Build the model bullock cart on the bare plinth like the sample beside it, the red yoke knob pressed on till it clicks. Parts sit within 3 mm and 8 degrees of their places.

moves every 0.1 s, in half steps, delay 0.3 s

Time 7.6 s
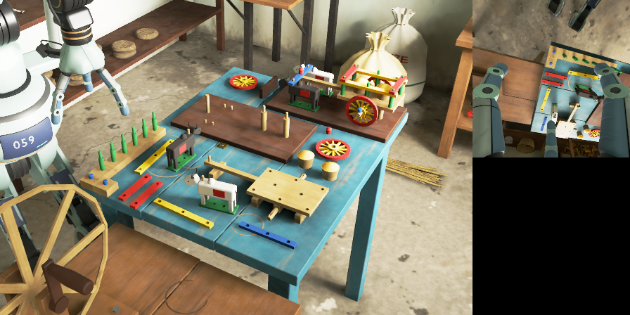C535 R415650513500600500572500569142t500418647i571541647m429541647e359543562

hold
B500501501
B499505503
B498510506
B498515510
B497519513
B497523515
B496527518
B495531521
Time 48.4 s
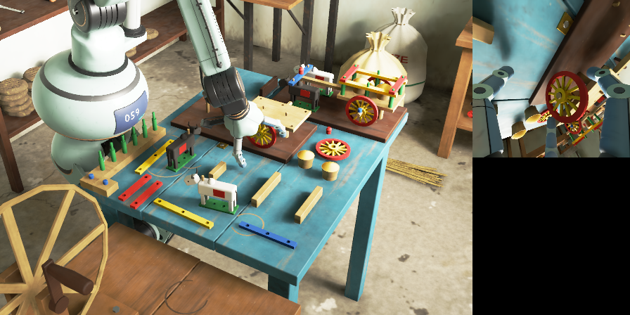C535 R506694547524587542545451575125t500428646i561535647m439535647e454572562

R502490502466498520500t500501500
R503492503468498520500
R503492505468500520500
R505490505466500520500
R503492505466500520500
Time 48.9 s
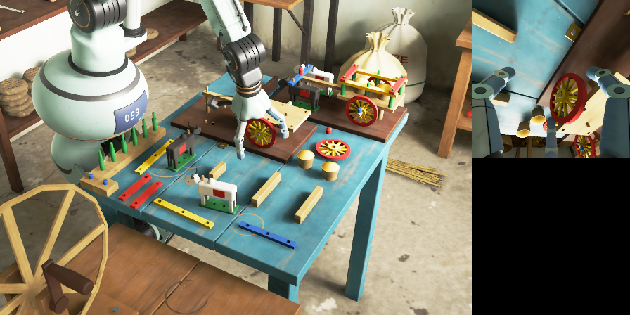C535 R506692546507599513550485585124t500430646i561535647m439535647e456565574

R503494505468500520500
R503494503469500517500
R503494503474500514500
R500496502482500510500
R500498502489500507500
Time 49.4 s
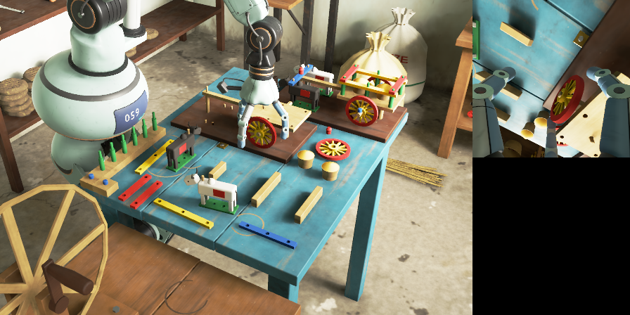C535 R506689546489598482549521584124t500430646i561535647m439535647e460564583

hold
hold
hold
hold
hold
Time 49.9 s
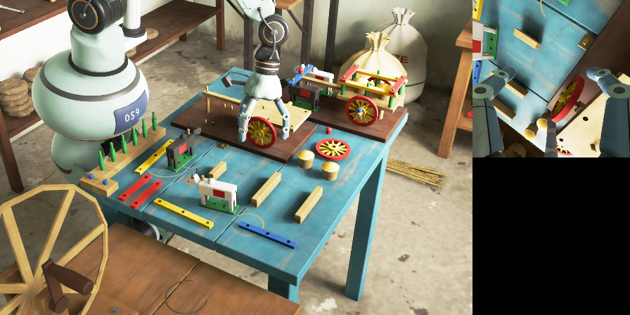C535 R506689547484595474548531582124t500430646i561535647m439535647e462565585

Rt500497502i485492501m515491501
hold
Rt500496501i487492500m513492500
Rt500494500i489494499m511494499
Rt500493499i486494499m514494499
Rt500494499
Rt500495499i487497499m513497499
Ri487498499m513498499
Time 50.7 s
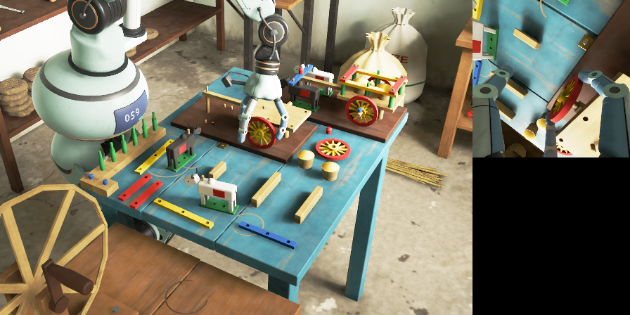C535 R506689547484595474548531582110t500423648i550526647m450526647e462565585

hold
hold
R496500491
R490500482
R487500476
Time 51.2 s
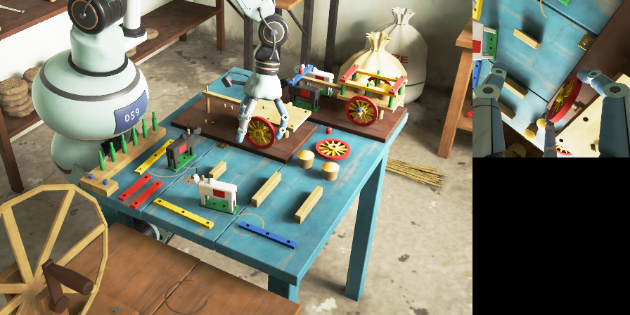C535 R506689547484595474548531582114t500417647i550525647m450525647e462565585

R487496476
R487484478
R488466482
R493440489
R502420502
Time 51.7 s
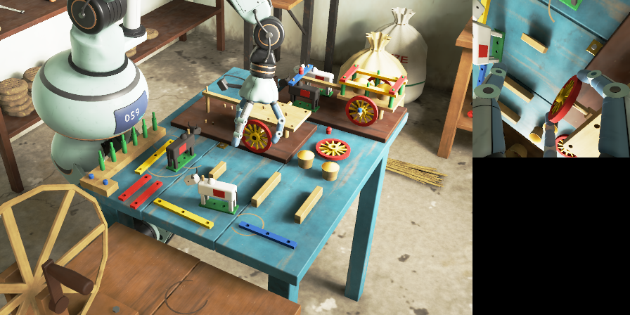C535 R503687541484595474548530582114t500417647i550525647m450525647e459564583

R516420525
R529432549
R540462569
R549484583502500500500
R550498587
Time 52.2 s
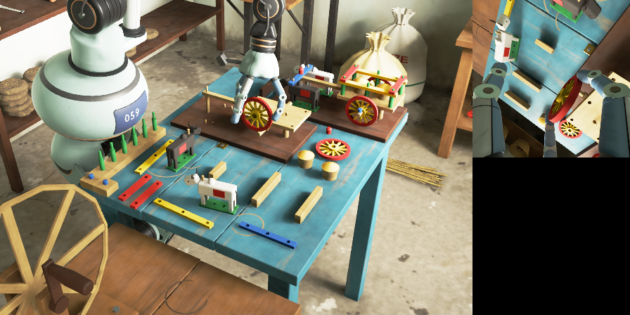C535 R505669545485595474548531582114t500417647i550525647m450525647e452556589

R553500589502500500500
R553502591504500499500
R550504587
R550512585502498498500
R549524579502498498500
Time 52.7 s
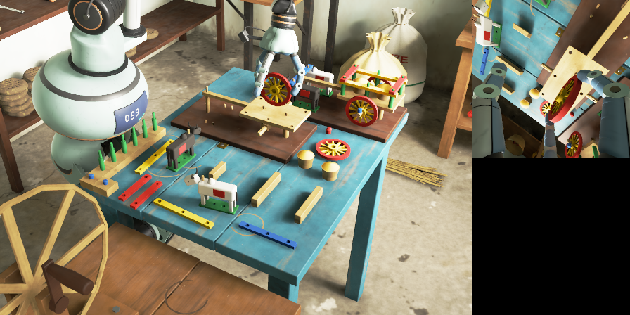C535 R519667569485596475548529583114t500417647i550525647m450525647e458559597

R537552565
R527576545
R513580522
R504568507
R500544500
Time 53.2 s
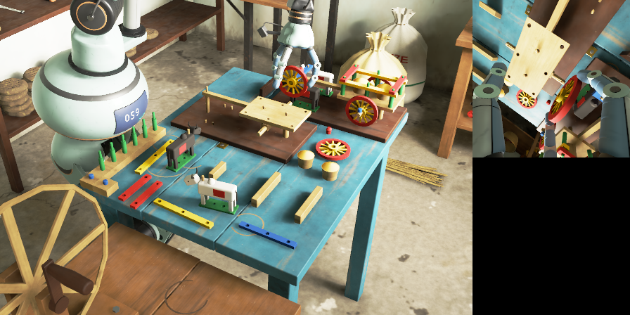C535 R530678587485596475548529583114t500417647i550525647m450525647e469567603

R500524498502500498500
R498510500
R498504500
hold
hold
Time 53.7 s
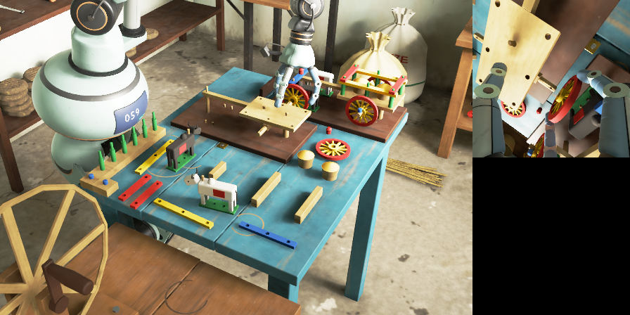C535 R531689588486596476548528583114t500417647i550525647m450525647e473572603

hold
R497502495502500500500
R495502489504500499500
R493502489504500499500
R493502489
R493500489
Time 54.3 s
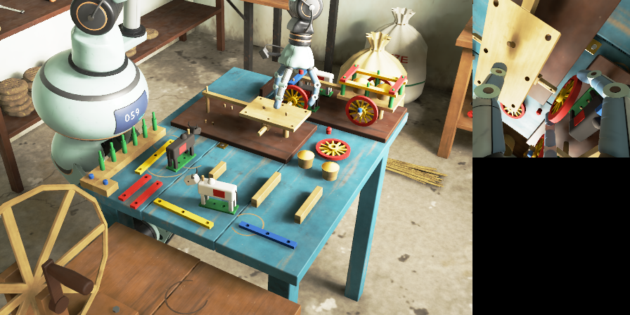C535 R530689587487596477548526584114t500417647i550525647m450525647e473572602

R493500489
R493500485
R490498482
R487498480
R487500480
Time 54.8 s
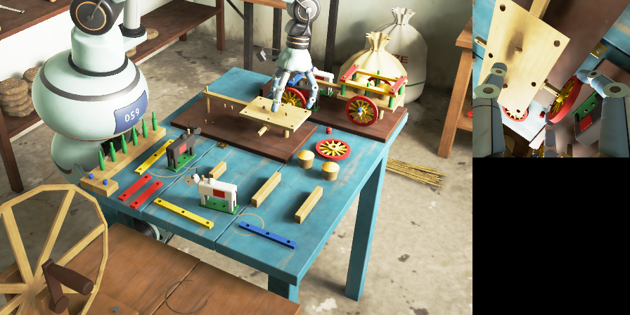C535 R529689584487597478548525584114t500417647i550525647m450525647e472571601

R489500480
R492500481
R493500487
hold
hold
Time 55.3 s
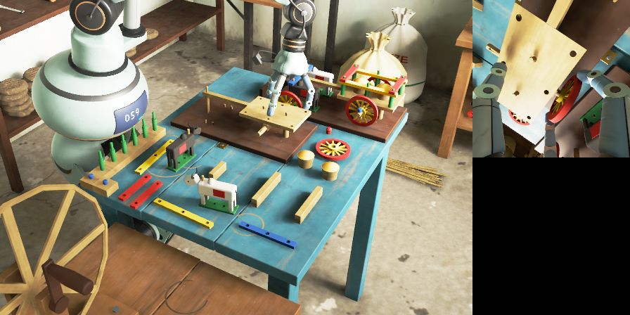C535 R526689579487597478548525584114t500417647i550525647m450525647e470569598

hold
Ri493499500m507499500
R500500498i500500501m500500501
R497500497i502501500m498501500
R497500497t500501500
Rt500504501
R500498498t500507500i501501500m499501500
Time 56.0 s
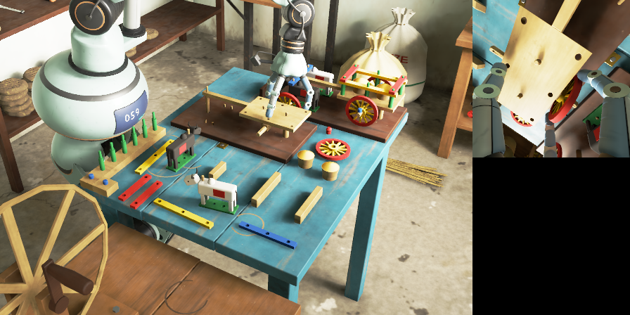C535 R525689578487597478548526584116t500417647i551526647m449526647e470569598

Rt500509500
R500494500
R500482500t500504500i507505500m493505500
R500466500i509508500m490508500
R500454500t500501500m492507500
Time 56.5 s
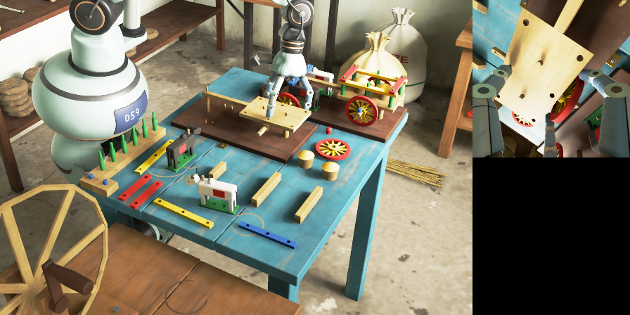C535 R525689577487597478548526584111t500426647i552527647m448527647e470569598

R500446500
R500448500t500501499m499502499
R500460500i501501500
R500478500m500501500
hold
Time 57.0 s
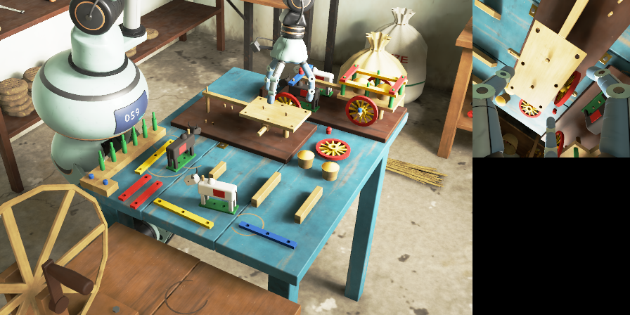C535 R525677577487597478548525584125t500429647i561534647m439534647e464563599

hold
hold
R509488494496498501500t500506501i496498500m504498500
R521480483491498504500
R540486467481498508500t500504500m504498500
R558496450474496514500i500501500m500500499
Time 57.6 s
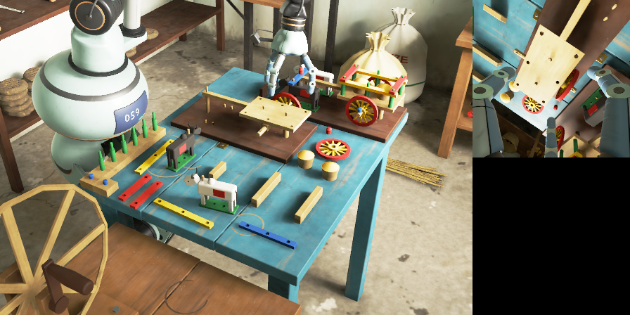C535 R525673577487597478548526584126t500429646i562535647m439535647e463562599

R571502441469496515500t500506501i489494501m511493501
R572504439467496516500t500501500i498499500m501499500
R574504438465494516500t500510501i485491501m515491501
R574508438465494516500t500497499i503502499m496502499
R567526444469496515500
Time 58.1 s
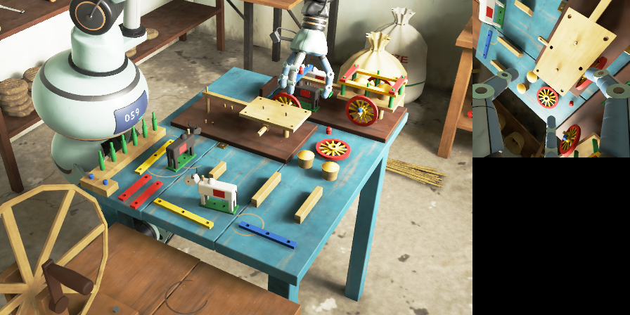C535 R538671565478588458542547578108t500437647i554531647m446531647e477578599

R555548453474496512500m492505499
R531566473485498507500t500498500
R508570492
R500550498498498498500
R500528500
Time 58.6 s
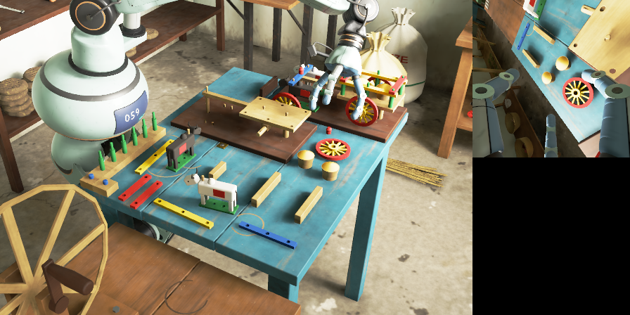C535 R555677550468571437531571564112t500435646i555532647m444532647e492611599

R500512500
hold
R500502500
hold
hold
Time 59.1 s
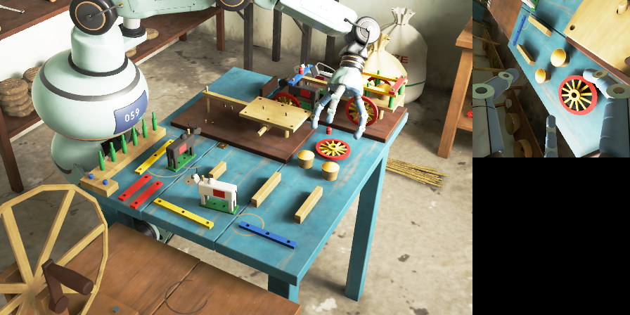C535 R555687549469570435530572563113t500435647i556532647m444532646e493614599

hold
R502516500
R502532500
R502540500
R500540500
R500534500
R500528500
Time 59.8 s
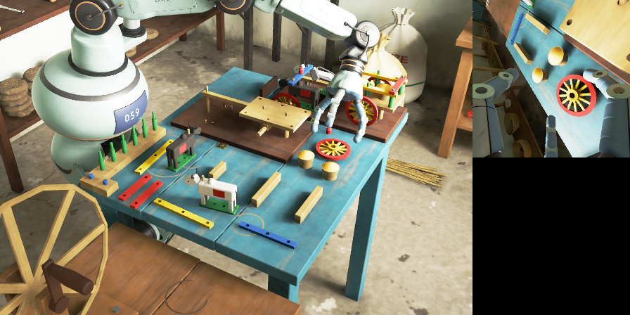C535 R556691549469570435530572563113t500435647i556532647m444532646e494619599

R500524500
R500522500
hold
R500508500
hold
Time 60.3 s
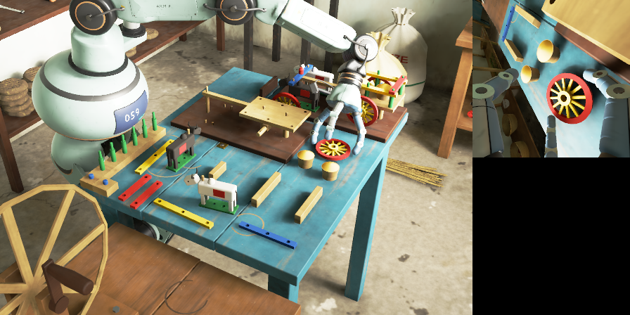C535 R556700549469570435530572563113t500435647i556532647m444532646e495625599

Ri500504500m500503500
Rt500507500i493500500m506499500
Rt500513500i488496500m512496500
Rm512495500
Rt500508499i488495500m512495500
Ri499502500m500502500
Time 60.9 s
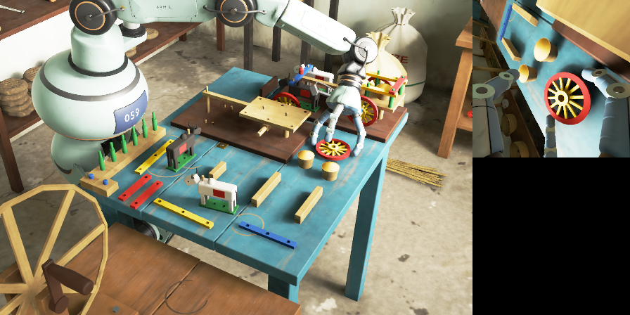C535 R556700550469570436530571563102t500441647i552528646m448528646e495625599

Rt500504500
Rt500505500
hold
Rt500504500
Rt500501500i495499500m505499500
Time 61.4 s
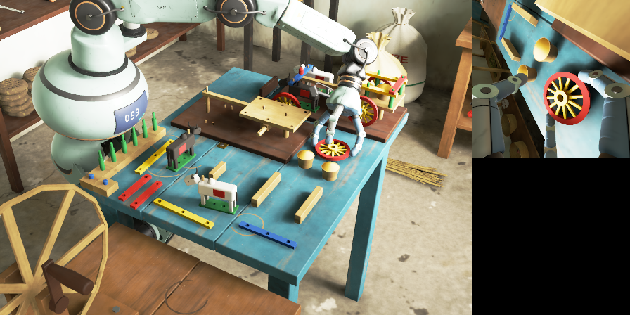C535 R556701549469570435530572563093t500451646i551527646m449527646e495625599

Rt500504500i490497501m510497501
Rt500507499i486494500m514494500
R500500500t500506499
hold
hold
hold
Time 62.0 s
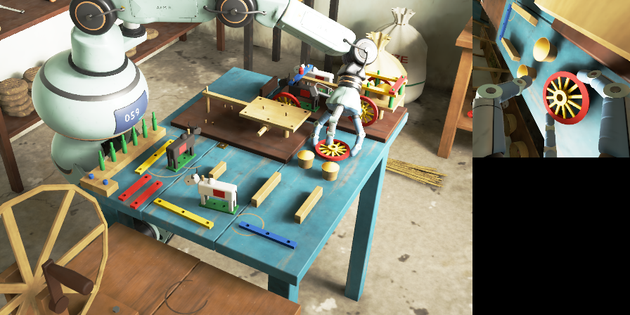C535 R556701550469570435530572563084t500460646i549524647m450525647e495625599

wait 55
R500484500
R500466500
R500452500
R500446500
R500428500
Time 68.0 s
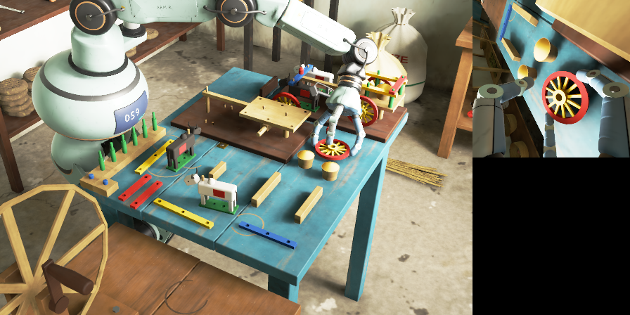C535 R556699549469570435530572563084t500461645i549524647m450524647e495622599

R500410500
R500396500
R496398499502500500500
R481406496513500493500
R461428490529502485500
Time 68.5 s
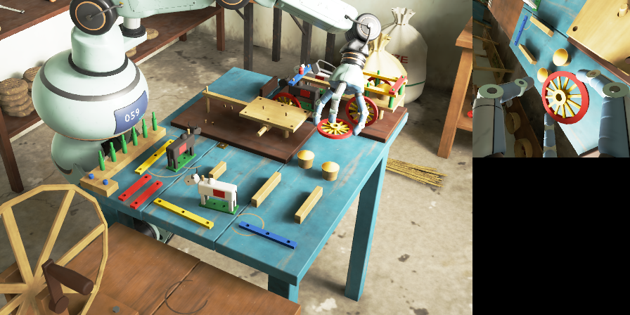C535 R556679549469570435530572563084t500461645i549524647m450524647e492609599

R441456485542502476500
R431482483551502472500
R427494486555502471500
R427496484555502471500
R424498482555504471500
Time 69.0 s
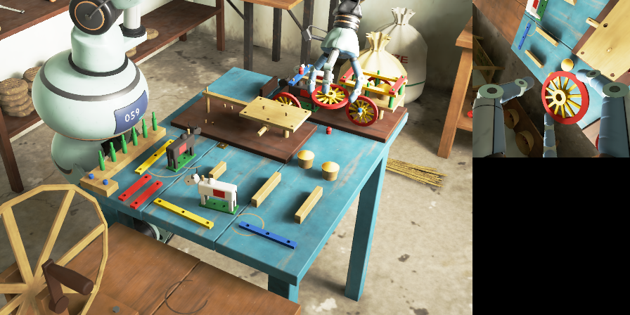C535 R546661548480587454539550577083t500461645i549524647m450524647e475577592

R424500482557504471500
R428500481555502473500
R428500481555502473500
R426502482555502473500
R426504482555502473500
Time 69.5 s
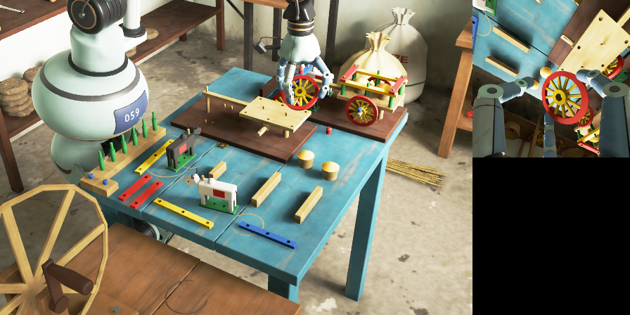C535 R527661545506600503547494588083t500461645i549523647m450524647e454561581

R429510483557502473500
R433522484554500474500
R452554488539500481500
R476586495520500489500
R492602500
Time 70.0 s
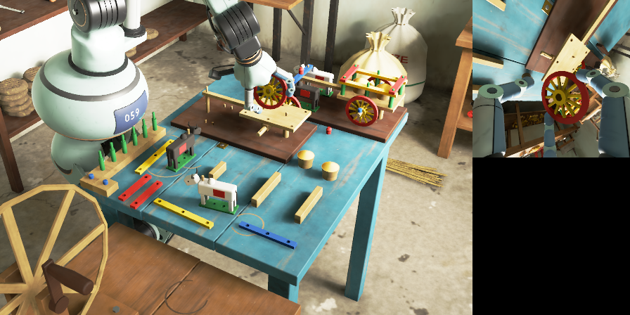C535 R508662542531580551540441570083t500461645i549523647m450524647e445564565

R498604500
R498592500
R498576500
R500550500
R500526500
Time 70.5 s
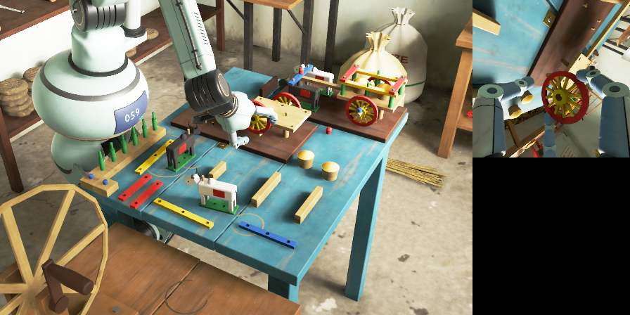C535 R503685541536570562535429561083t500461645i549523647m450524647e450579552

R500512500
hold
hold
hold
R500500500
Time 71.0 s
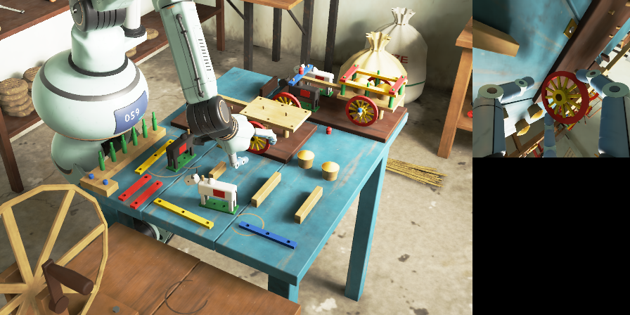C535 R503695541536570561535429561083t500461645i549523647m450524647e452584550

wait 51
R503502505504500499500
R506502509506500499500
R507502511
R506500509
R507500511
R507500513
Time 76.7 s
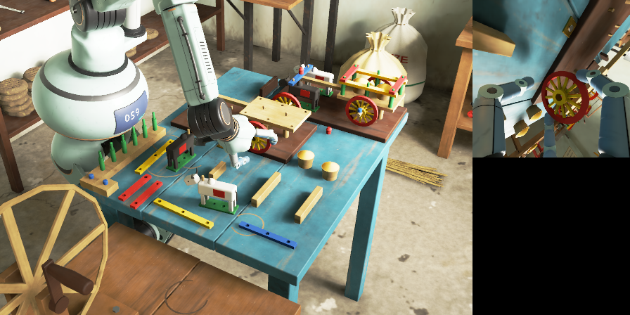C535 R504696543536569563535427559083t500461645i549523647m450524647e453584549

R509500514
R510500516
R511500520
R511500520
R510500518
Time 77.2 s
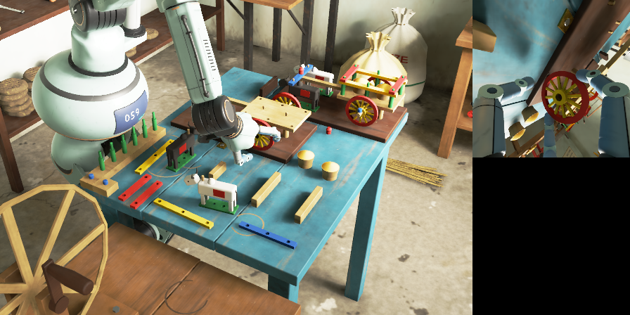C535 R506696546536569563535427559083t500461645i549523647m450524647e454584551

R510500516
R507498511
hold
R500500500
hold
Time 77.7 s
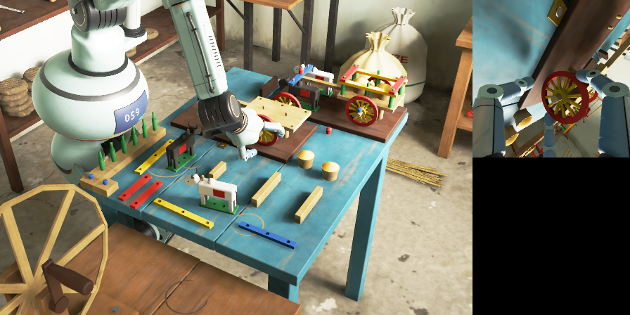C535 R509695551536569563535427559083t500461645i549523647m450524647e456583553

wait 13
R500500498t500499501i489497500m511497500
Rt500489502i497502501m504502501
R497500497t500476502i507508501m493508501
Rt500474500i512511500m488511500
Rt500480499i512511499m489511499
R500500498t500482499i507506499m494506499
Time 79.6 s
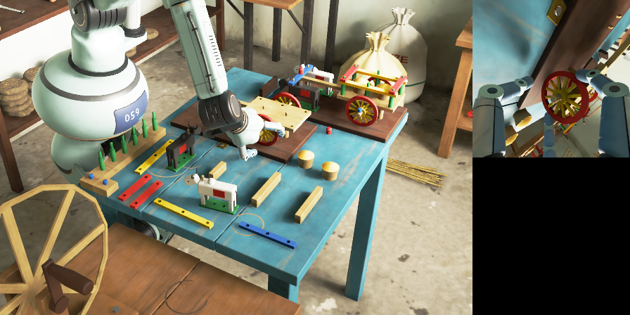C535 R509696550536569563535427559089t500454647i550524647m449525647e456583553

R500500498t500481498m498502499
R500500498t500480496m499502499
R497488495t500480495
R493472489t500480495
R490456484t500486496
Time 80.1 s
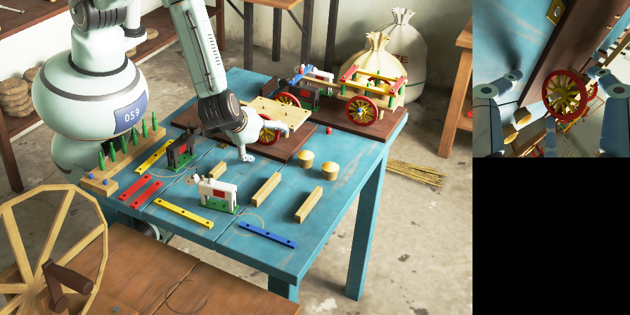C535 R508694550537569563535427559119t500439648i562535647m439535647e455582554

R490444482t500501501m500500501
R490448484t500509503
R493462487t500510503m500499500
R496478493
hold
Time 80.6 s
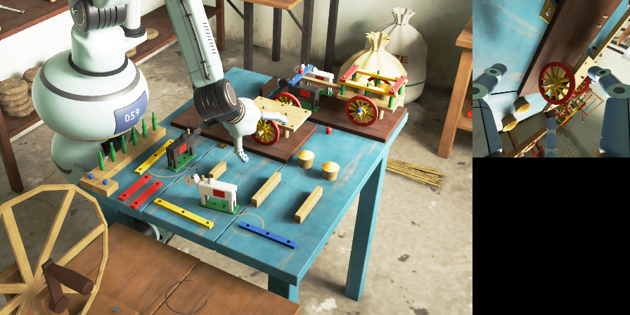C535 R506684546537569563535428559132t500420644i562536647m438536646e451576556

hold
hold
R487500497498502502500t500511500i490495500m511494500
R474500494497504505500
R459498491494504508500t500509500i490495500m511494500
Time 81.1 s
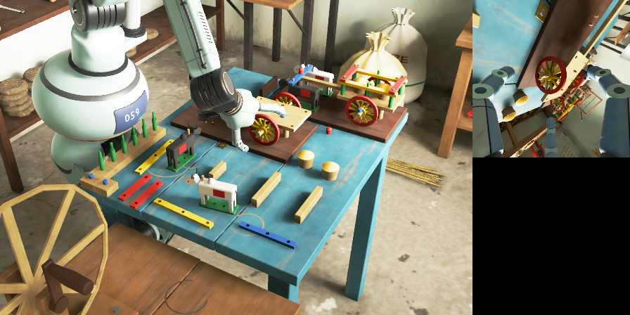C535 R505680545536569563535427559126t500428646i562536647m438535646e450574556

R446498486490504510500t500505500i491494500m511494500
R432498482489506513500t500504500i490494500m511494500
R428498481489508515500t500505500i490494500m511494500
R424500480487508515500t500507500i490494500m511494500
R424500480487506515500t500509500i490494500m510494500
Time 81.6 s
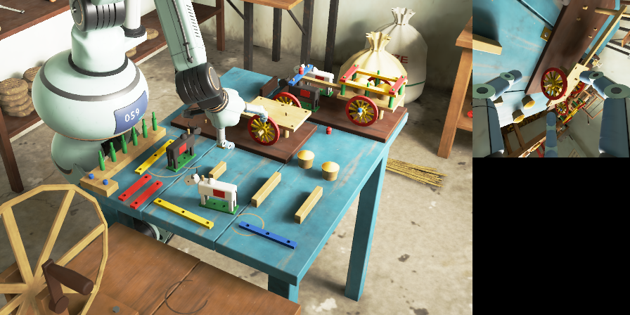C535 R493680542534575556543434562094t500441646i547527647m455526646e444568558

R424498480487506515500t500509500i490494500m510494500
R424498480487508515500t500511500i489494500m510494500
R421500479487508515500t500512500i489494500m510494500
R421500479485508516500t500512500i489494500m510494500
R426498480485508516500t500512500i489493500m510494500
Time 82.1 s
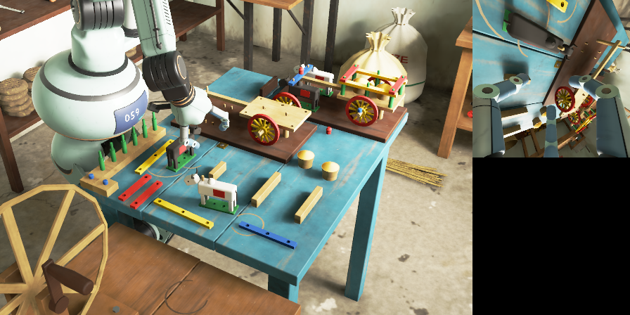C535 R472680536527585544556449565062t500454647i532519647m470517646e435561562

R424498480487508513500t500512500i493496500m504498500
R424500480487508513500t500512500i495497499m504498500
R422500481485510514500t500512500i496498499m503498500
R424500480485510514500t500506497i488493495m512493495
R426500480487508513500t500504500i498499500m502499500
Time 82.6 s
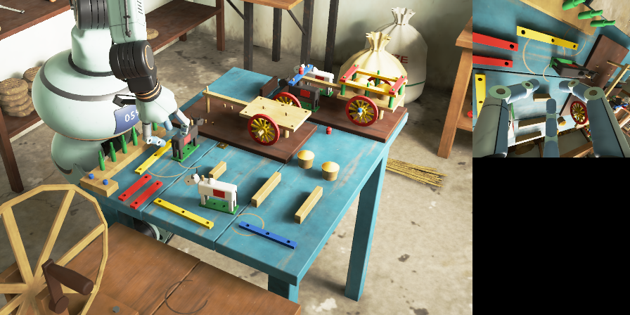C535 R451680530519593531567465566031t500473647i519511647m481511647e428555566

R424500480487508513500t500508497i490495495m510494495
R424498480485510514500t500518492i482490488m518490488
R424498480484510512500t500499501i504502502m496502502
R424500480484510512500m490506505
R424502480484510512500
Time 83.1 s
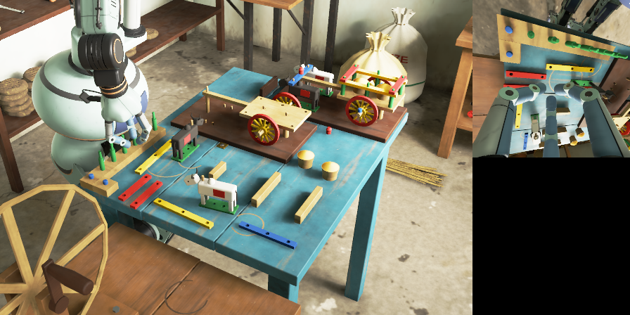C535 R429680524510598516576482563002t500488643i507504641m494503641e421551569

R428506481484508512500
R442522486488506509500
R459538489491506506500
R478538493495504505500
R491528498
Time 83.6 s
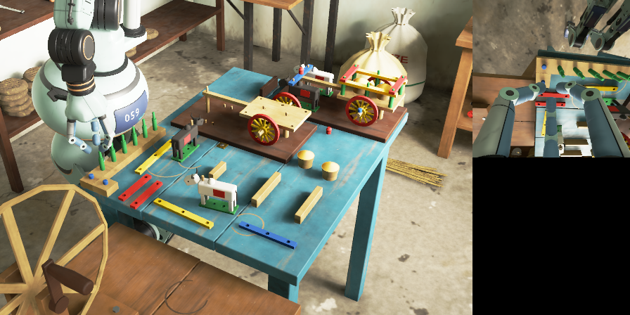C535 R410682519502600502582497558021t500481646i516509646m484509646e416550569

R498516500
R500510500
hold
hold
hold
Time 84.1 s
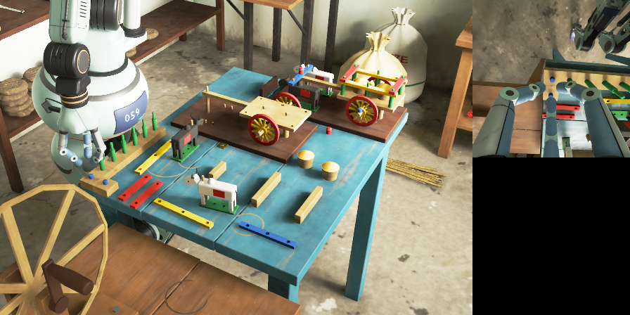C535 R407689518500600500583500556021t500481646i516509646m484509646e416553564

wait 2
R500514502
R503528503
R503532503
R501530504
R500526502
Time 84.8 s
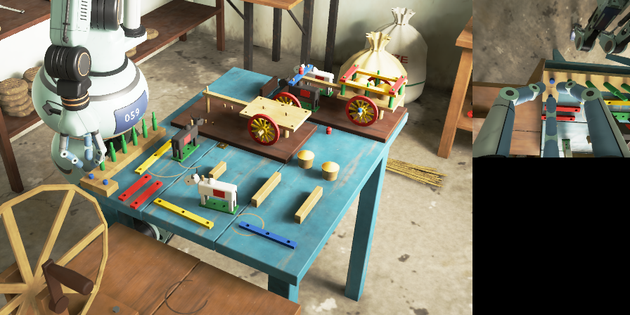C535 R407692519500600500583500556021t500481646i516509646m484509646e416555561

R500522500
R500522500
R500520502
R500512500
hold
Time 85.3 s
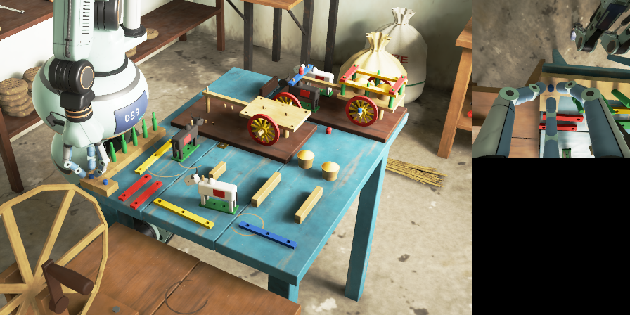C535 R407699519500600500583500556021t500481646i516509646m484509646e416558556

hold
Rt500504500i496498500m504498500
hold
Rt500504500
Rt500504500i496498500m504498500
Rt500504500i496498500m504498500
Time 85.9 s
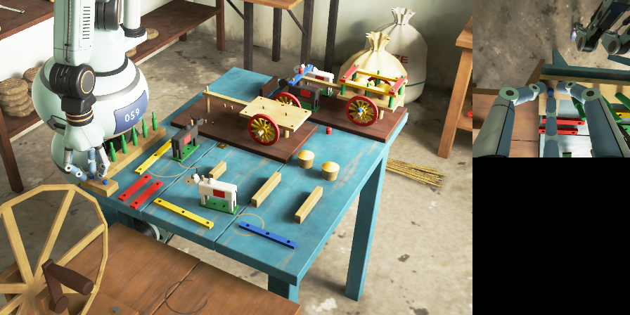C535 R407700519500600500583500556018t500483646i515508646m485509646e416559555

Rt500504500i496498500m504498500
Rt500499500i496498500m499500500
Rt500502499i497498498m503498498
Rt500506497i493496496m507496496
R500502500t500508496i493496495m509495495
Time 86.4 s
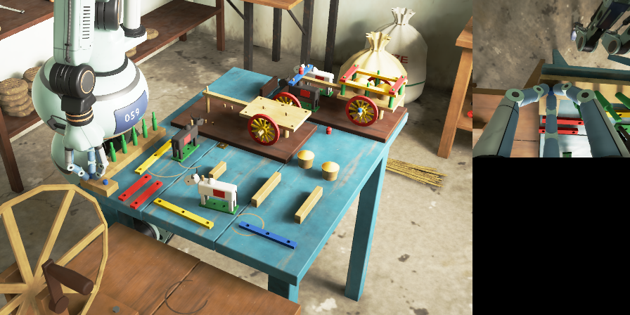C535 R407700519500600500583500556009t500488647i510506647m489507647e416559555

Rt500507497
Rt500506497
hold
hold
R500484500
